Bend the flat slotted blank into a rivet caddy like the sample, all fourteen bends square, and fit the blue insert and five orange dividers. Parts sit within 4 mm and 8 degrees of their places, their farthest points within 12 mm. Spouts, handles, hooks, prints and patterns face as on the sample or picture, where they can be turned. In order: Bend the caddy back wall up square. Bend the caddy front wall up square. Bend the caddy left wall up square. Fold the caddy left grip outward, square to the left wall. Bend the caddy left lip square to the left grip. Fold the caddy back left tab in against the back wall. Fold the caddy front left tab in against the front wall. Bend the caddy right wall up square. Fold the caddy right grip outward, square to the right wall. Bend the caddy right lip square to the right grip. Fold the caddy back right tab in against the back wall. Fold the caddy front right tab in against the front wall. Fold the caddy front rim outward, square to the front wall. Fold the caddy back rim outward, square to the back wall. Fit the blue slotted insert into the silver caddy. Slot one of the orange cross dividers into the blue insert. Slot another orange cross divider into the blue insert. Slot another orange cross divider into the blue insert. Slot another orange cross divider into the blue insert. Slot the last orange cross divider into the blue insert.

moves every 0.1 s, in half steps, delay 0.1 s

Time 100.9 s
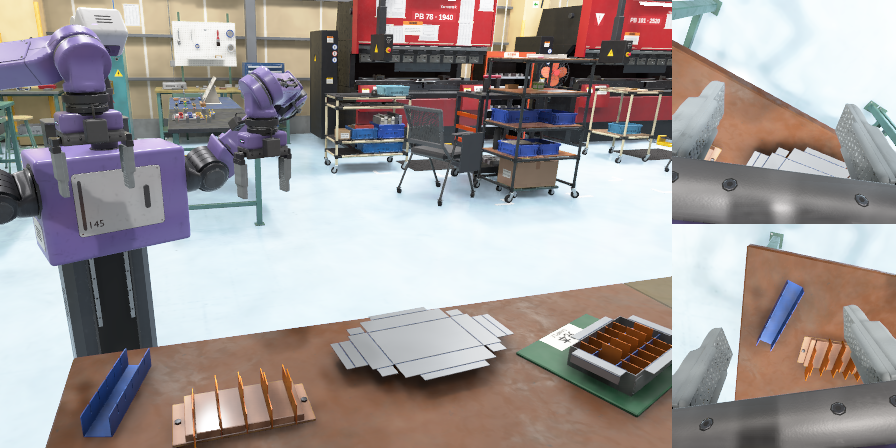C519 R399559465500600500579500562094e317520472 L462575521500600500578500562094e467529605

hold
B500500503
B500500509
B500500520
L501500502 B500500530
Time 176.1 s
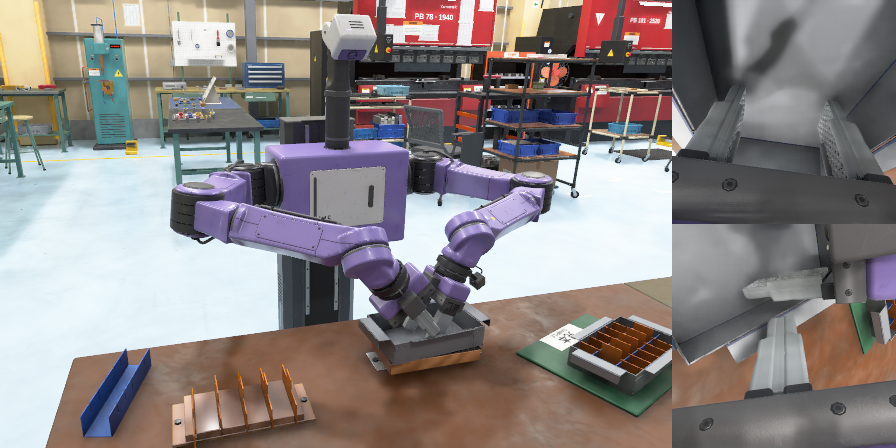C519 R545618453559576526573436523000e438571475 L542631469460590484536500407062e616578543

R501548496
R502546495
R501538496
hold
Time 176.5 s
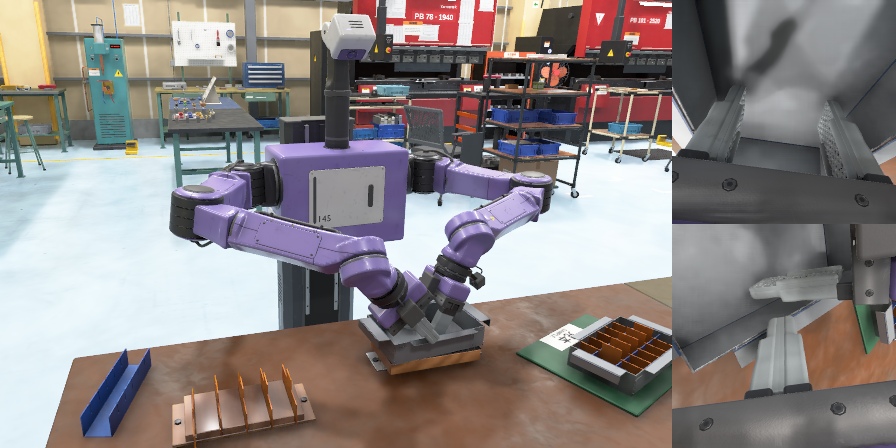C519 R545620452560576526572435524000e438572475 L542631469460590484536500407062e616578542

hold
R502512495502498506500 L500510500501500497500
R502492495502496506500 L503488501
R492474496e500490500 L512462504
R478460499498496505500 L525436510
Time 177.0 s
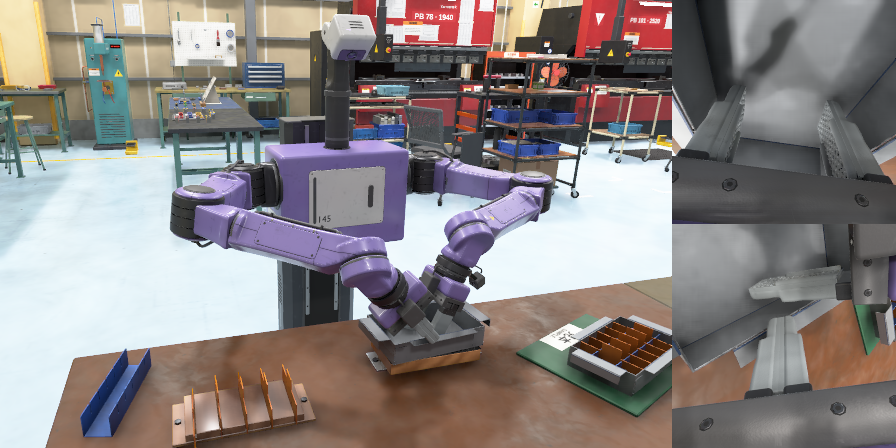C519 R545620452559576527572435524000e438571475 L542630469460590484536500407062e616577542

R467462508491498512500 L535422515e520470527
R460476512487498524500 L537428520499500498500
R458494513484498533500 L543448518503500490500
R456504514482498538513 L551468518508500482500
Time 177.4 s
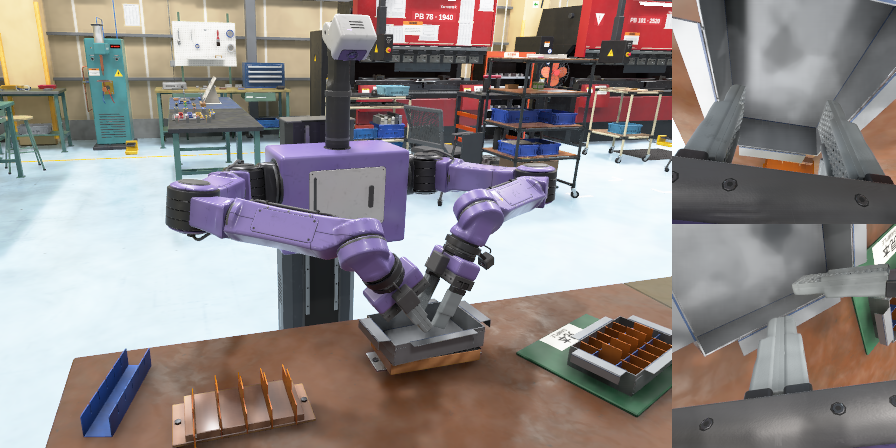C519 R540614453552582524577443528000e436565476 L547618471461591484537499407062e620571547

R450506516481498541500 L556486520512500474500
R447506517479500542500 L558494524512500470482
R445506520479500542500 L560500525513500465500e497472503
R447506519479500542500 L562502524515500465500
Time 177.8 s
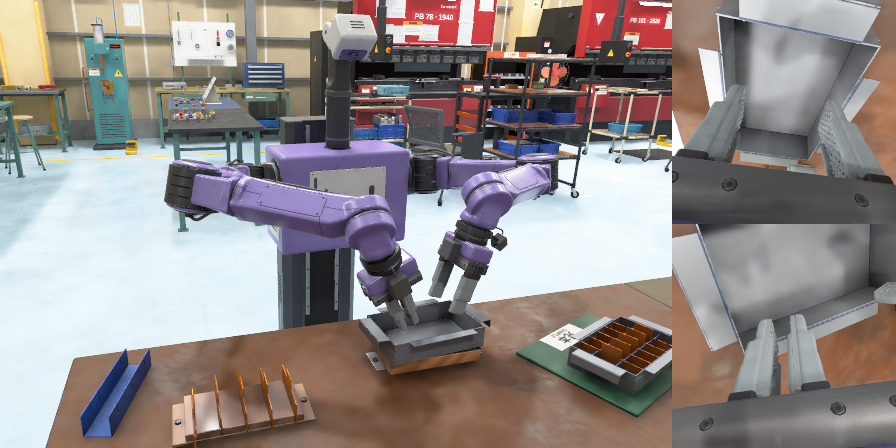C519 R533615455534593516587462533013e436558478 L555615474472595489537500407057e620566548

R452506515479498542500e519460512 L557506522515500465500
R457506511481498541500 L549508518514500467500
R463516509486498531500 L538516516510500475500
R470524511490500521500 L528524513
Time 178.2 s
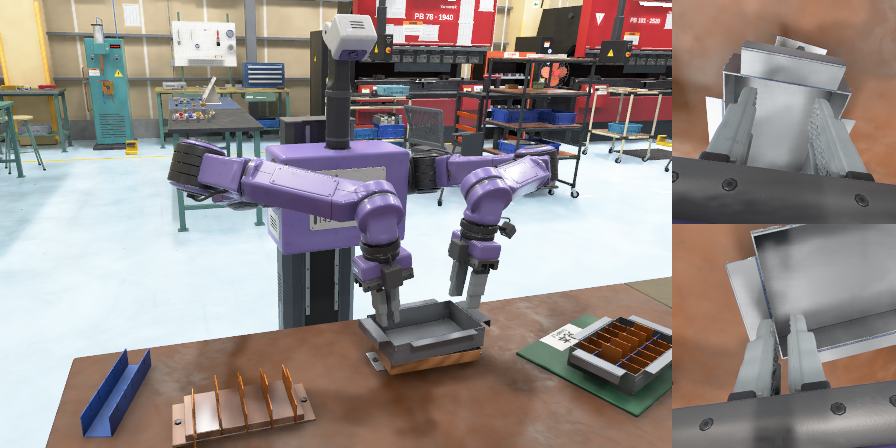C519 R524616458508600503593491537013e440549480 L566616478494600497537500407044e618561548

R479528508 L518526508
R489524504 L508524504
R496520501 L503520501
R498520501 L500520500
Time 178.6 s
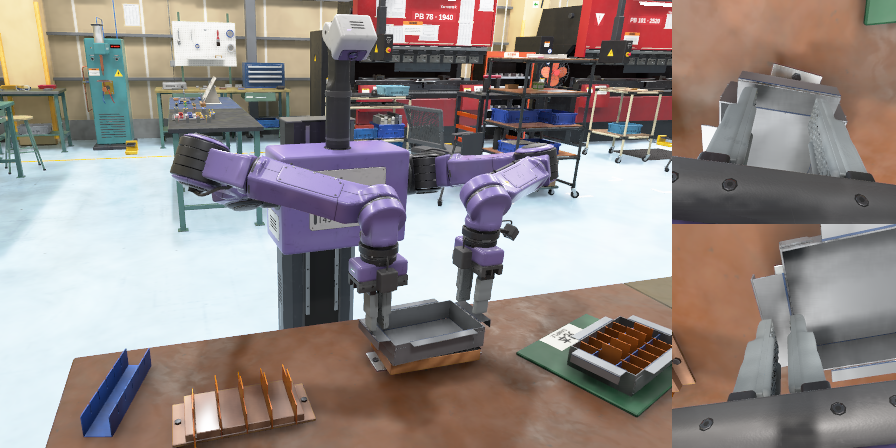C519 R520620459502600500593498537013e440549480 L569620480498600499537500407044e619562548

R500520500 L500520500
R500526500 L500522500
R500526500
hold
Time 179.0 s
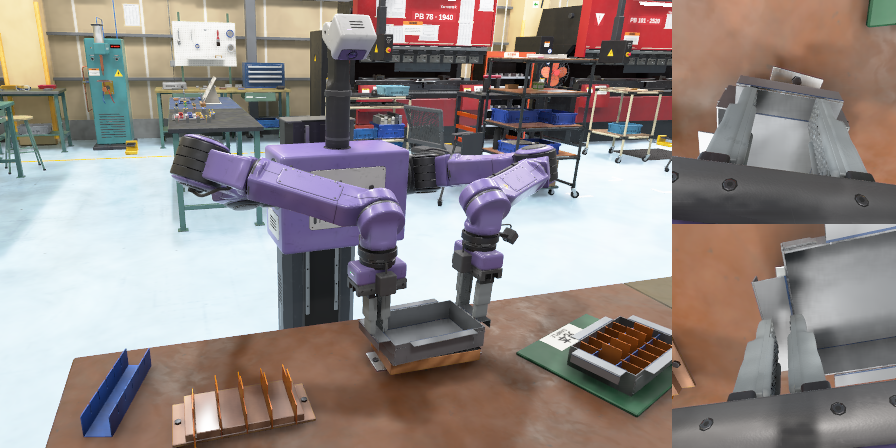C519 R520621459502600500593498536013e440550480 L569621480498600499537500407044e619563548

hold
hold
R501504497e499506498 L501502496
R496486495e494500500 L502482495
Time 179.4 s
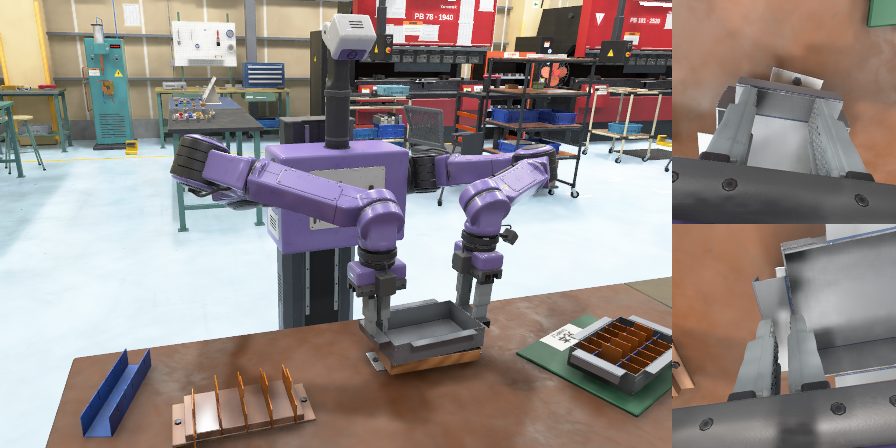C519 R520621459502600500593498536013e440550480 L569621480498600499537500407044e619563548

R474468488 L515464499499500503500e507490512
R444454482 L525448506496500508500e520492531
R409460478500506500500 L533452516492500518500e536508553
R386476473500512500500 L537462519488500530540
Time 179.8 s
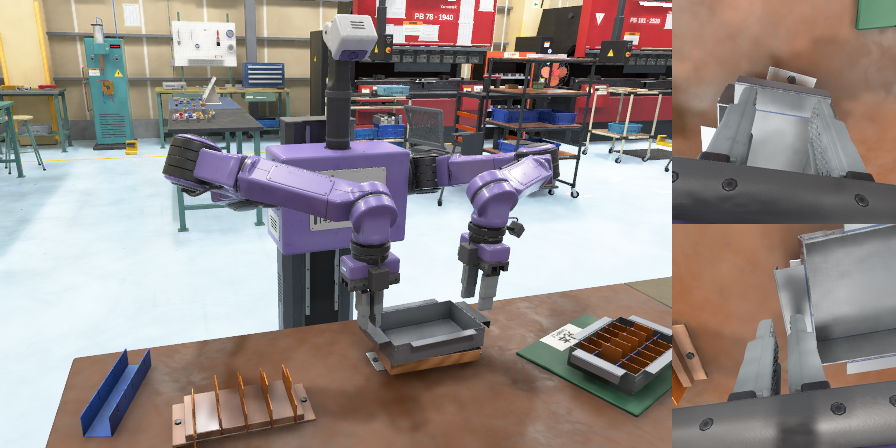C519 R513616457502600500593498536013e432549482 L572615480494600497537500407044e621562552

R374492469501514502500 L543474518485500540540
R369500467501514502540e395518532 L549476516483500542540
R365500468501514502540e399524537 L552476519483500542511
R365500468501514502533e402532540 L552474521483500542500
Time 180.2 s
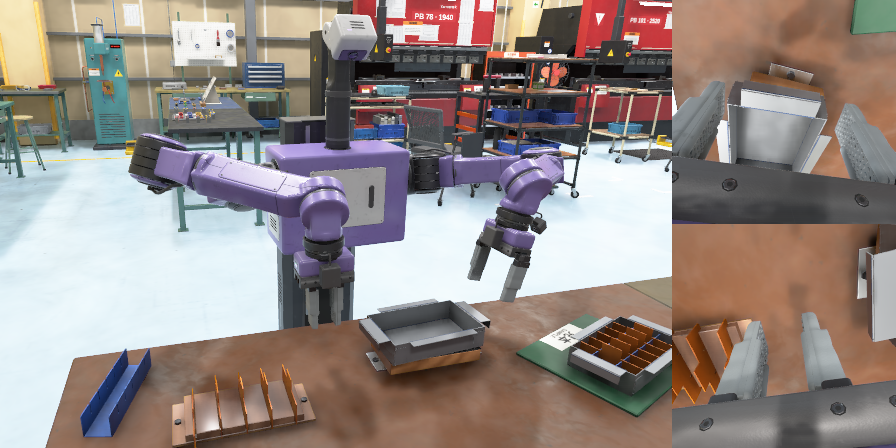C519 R494615452502600500596498529046e419550486 L579611483474596489537500407094e628566563

R363502469501514502500e411536543 L552474521483500540500
R364502466501512502500e417536547 L549474518484500538500
R364502466499512503500e424540549 L535482513488500526500
R364502466499512503500e430542549
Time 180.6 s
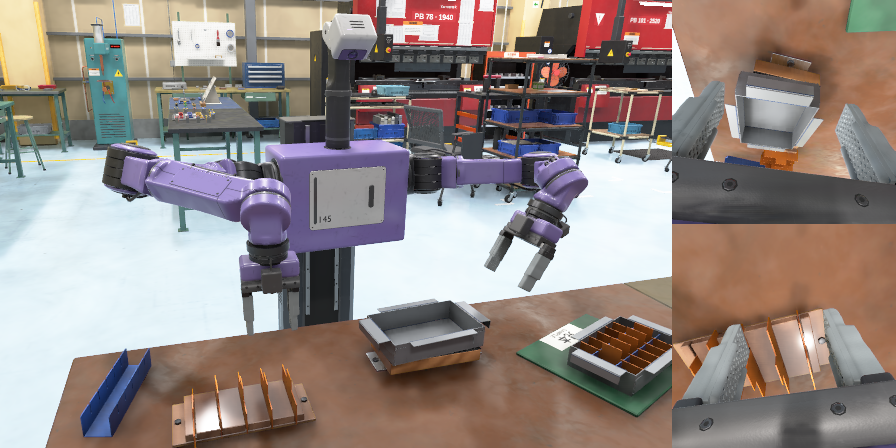C519 R469615446502600500598498521064e399557495 L588606486451585480537499407094e633572579

R364502466501514502500e439542548 L505498502
R362502467501514502500e448542544
R364502466501514502500
R364502466499514503500
